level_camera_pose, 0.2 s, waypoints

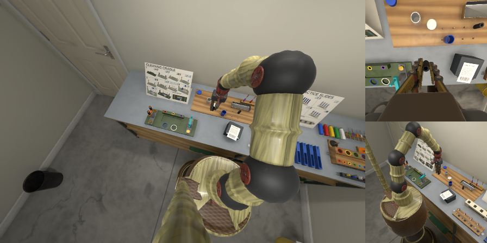R 238 812 457, 0 100 0, 96 0 -27, 17. Base. Camera 1016, 0 92 39, 100 0 0
R559703364500600500596500473017 B500500500

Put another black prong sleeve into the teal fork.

R544698360499600500596501473009
